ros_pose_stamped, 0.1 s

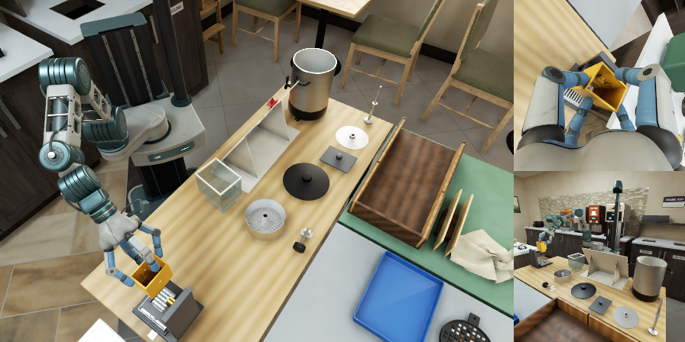R 651 -143 1018, 63 27 -73, 46 -88 7, 75, tips 0 -37 156, 48 0 157, 0 57 159, -31 0 158. Base. Camera 1098 -48 1862, -56 28 -78, 43 90 1
pose: {position: {x: 0.6513, y: -0.1433, z: 1.0182}, orientation: {x: -0.899, y: -0.234, z: -0.366, w: 0.057}}
gripper: {position: 0.0749}
thumb: {thumb_x: 0.0000, thumb_y: -0.0372, thumb_z: 0.1564}
index: {index_x: 0.0479, index_y: 0.0000, index_z: 0.1575}
middle: {middle_x: 0.0000, middle_y: 0.0567, middle_z: 0.1591}
ring: {ring_x: -0.0307, ring_y: 0.0000, ring_z: 0.1576}
base: {forward: 0.0000, left: 0.0000, turn_left: 0.000}

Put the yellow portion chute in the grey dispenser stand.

pose: {position: {x: 0.6590, y: -0.1498, z: 1.0142}, orientation: {x: -0.898, y: -0.231, z: -0.370, w: 0.053}}
gripper: {position: 0.0604}
thumb: {thumb_x: 0.0000, thumb_y: -0.0272, thumb_z: 0.1538}
index: {index_x: 0.0476, index_y: 0.0000, index_z: 0.1574}
middle: {middle_x: 0.0000, middle_y: 0.0422, middle_z: 0.1573}
ring: {ring_x: -0.0302, ring_y: 0.0000, ring_z: 0.1576}
base: {forward: 0.0000, left: 0.0000, turn_left: 0.001}
